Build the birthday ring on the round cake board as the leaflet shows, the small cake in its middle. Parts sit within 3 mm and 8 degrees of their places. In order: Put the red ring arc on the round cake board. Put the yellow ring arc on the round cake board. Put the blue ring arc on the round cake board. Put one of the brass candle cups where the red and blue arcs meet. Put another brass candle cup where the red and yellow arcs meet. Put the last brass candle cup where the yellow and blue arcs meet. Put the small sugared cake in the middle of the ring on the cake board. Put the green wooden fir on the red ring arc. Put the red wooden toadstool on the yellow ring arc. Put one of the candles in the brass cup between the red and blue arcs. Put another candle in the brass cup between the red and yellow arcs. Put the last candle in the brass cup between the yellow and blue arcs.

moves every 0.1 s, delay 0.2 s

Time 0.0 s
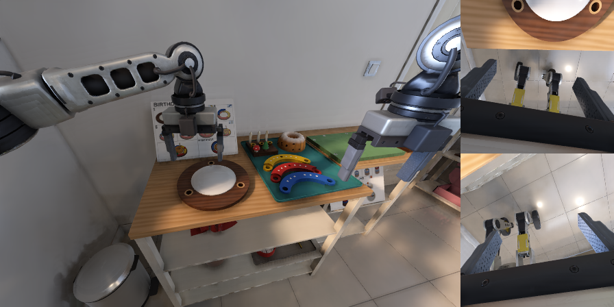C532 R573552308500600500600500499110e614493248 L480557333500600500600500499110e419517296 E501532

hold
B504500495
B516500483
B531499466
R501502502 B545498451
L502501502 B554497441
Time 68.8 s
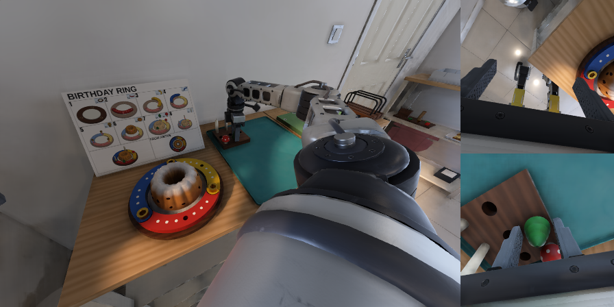C540 R507602396500600500523500403045e557540344 L402554270500600500558500581110e397514200 E446540

R500500500
R501500500500500500486
hold
R500500500
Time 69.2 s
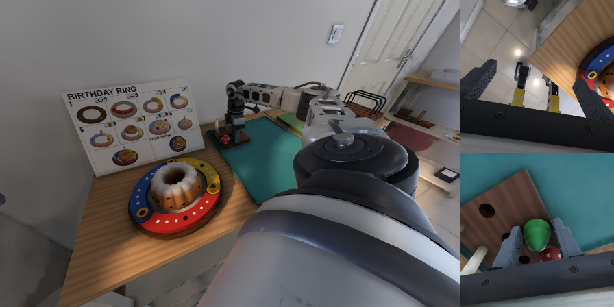C540 R507602396500600500523500403035e557540344 L402554270500600500558500581110e397514200 E446540

hold
R500500500500500500495
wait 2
R500486500
R499473498
R494466485
R488467469
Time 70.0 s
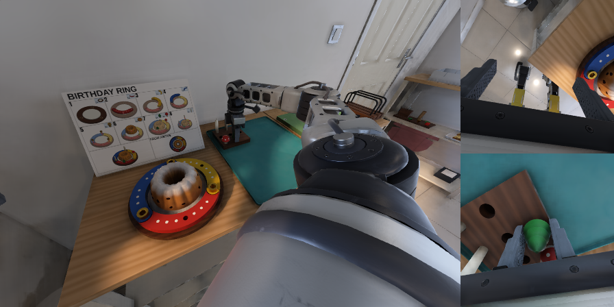C540 R507596395500600500523500403035e557539343 L402554270500600500558500581110e397514200 E446540

R484475457
R481484450
R480491447
R480495446
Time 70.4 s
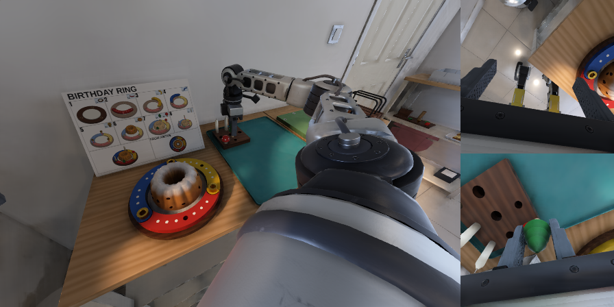C540 R501585379500600501523501403035e562536342 L402554270500600500558500581110e397514200 E446540

R480496446
R480497446e496498503
R479498446e490500505
R479497446e485501507
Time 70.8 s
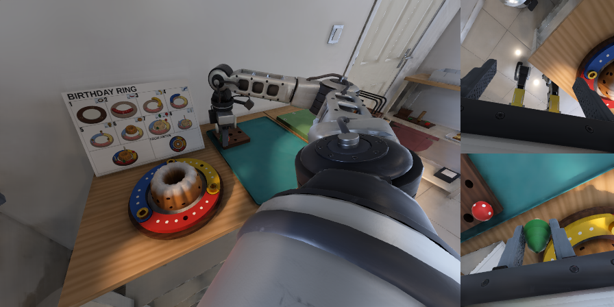C540 R493583359500600501523501403035e563535342 L402554270500600500558500581110e397514200 E446540

R480497446
R480497446
R480498447
R480499448
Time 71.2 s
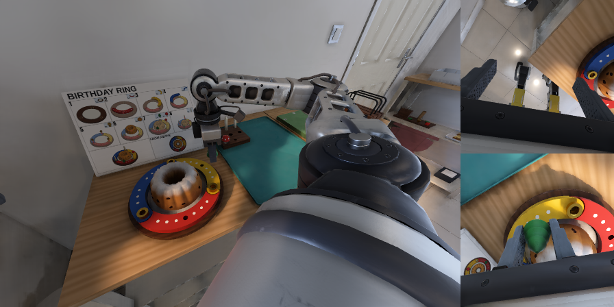C540 R485582336500600501523501403035e554536345 L402554270500600500558500581110e397514200 E446540

R481502450
R482506452
R483514456
R486522462
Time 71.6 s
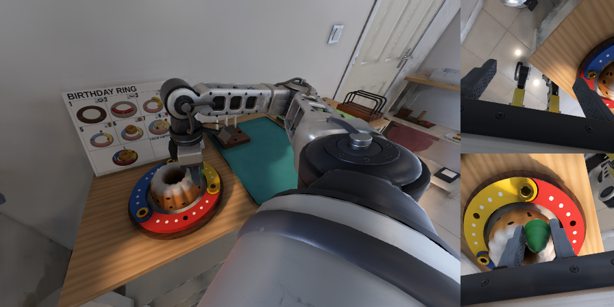C540 R477582314500600501523501403035e536540348 L402554270500600500558500581110e397514200 E446540

R491525476
R496523489
R499514497
hold
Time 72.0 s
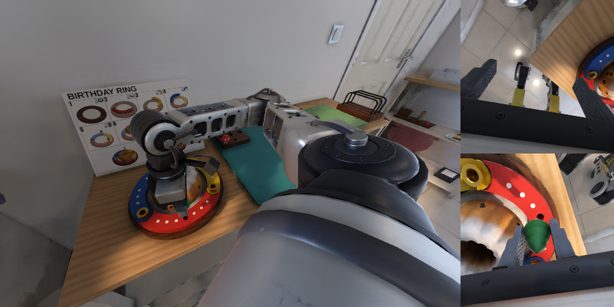C540 R472591300501600500523500403035e525546347 L402554270500600500558500581110e397514200 E446540

hold
hold
R500501500
R500503500
R500505500
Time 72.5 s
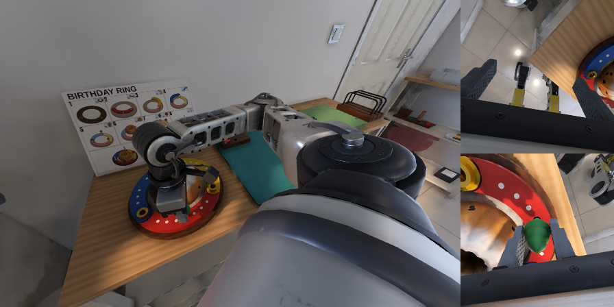C540 R471594300500600500523500403035e525547347 L402554270500600500558500581110e397514200 E446540

R499505501
R500504501
R500504500
R500505500
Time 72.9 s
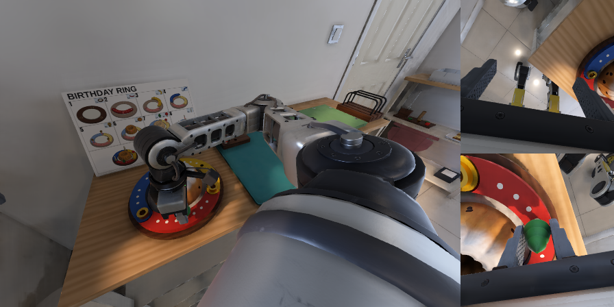C540 R471596300500600500523500403035e526548346 L402554270500600500558500581110e397514200 E446540

R500505500
R500505500
R500505500
R500504500
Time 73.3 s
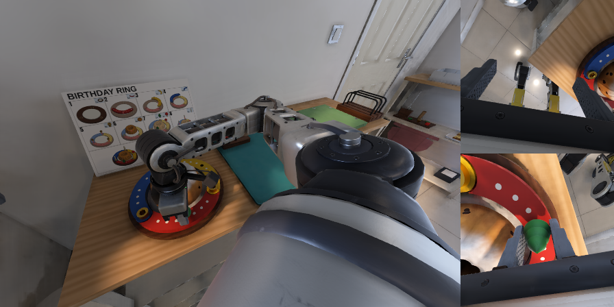C540 R471598300500600500523500403035e526549346 L402554270500600500558500581110e397514200 E446540

R500504500
R500504500
hold
R500502500500500500514
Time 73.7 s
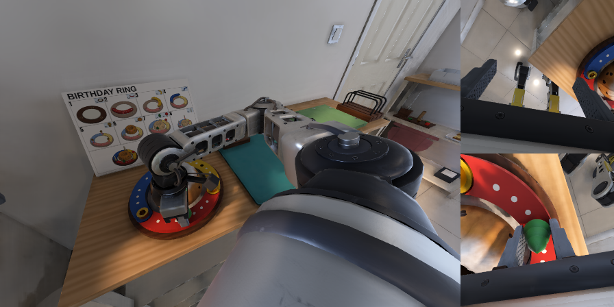C540 R471599300500600500523500403035e526550346 L402554270500600500558500581110e397514200 E446540

R500502500500500500510
hold
hold
hold
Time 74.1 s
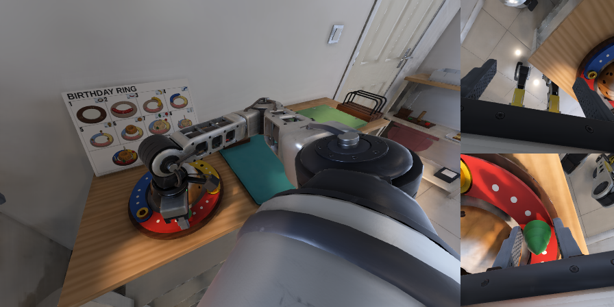C540 R471600300500600500523500403045e526550346 L402554270500600500558500581110e397514200 E446540

hold
R500488500
R501475501
R502464506
R504460515e510476505
R508468529
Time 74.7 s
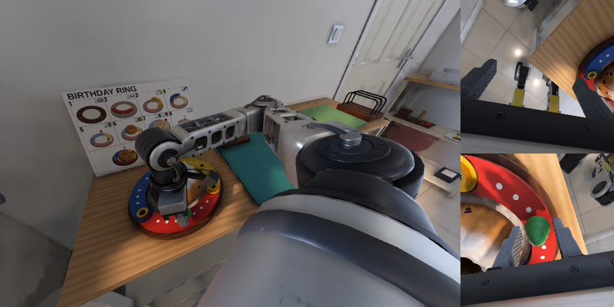C540 R472593300500600500523500403045e526546347 L402554270500600500558500581110e397514200 E446540

R511480542
R514491548
R514497550
R514502550
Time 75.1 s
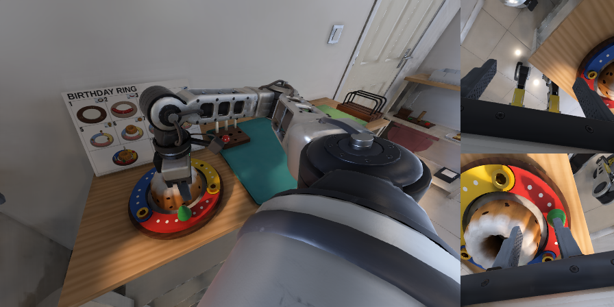C540 R476580317500600500523500403045e540539348 L402554270500600500558500581110e397514200 E446540

R514504550
R514505550
R514506550
R514506550
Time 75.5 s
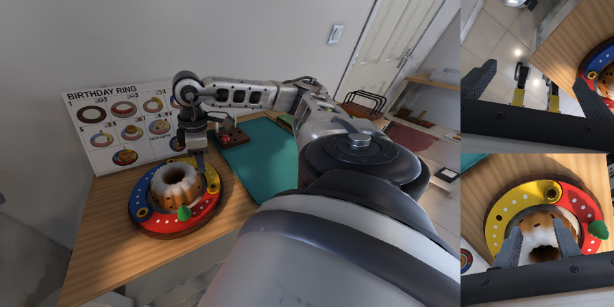C540 R481581336500600500523500403045e553537345 L402554270500600500558500581110e397514200 E446540

R514505550
R514505550
R514505549
R513506548
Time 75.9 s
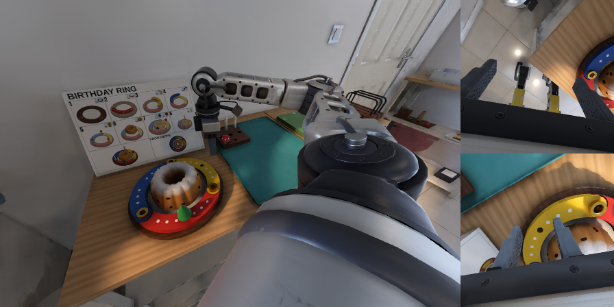C540 R487584358500600500523500403045e558537344 L402554270500600500558500581110e397514200 E446540

R513507546
R512508544
R511509541
R508511531
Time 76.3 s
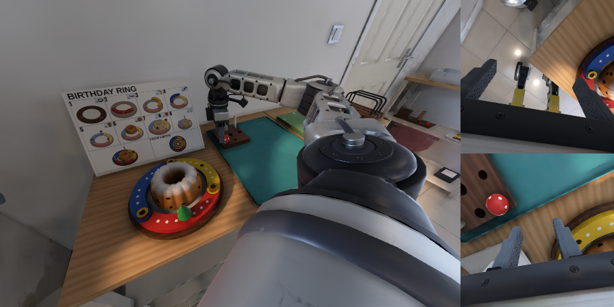C540 R493587378500600500523500403045e556538344 L402554270500600500558500581110e397514200 E446540

R505511520
R502507509
R500502503
hold
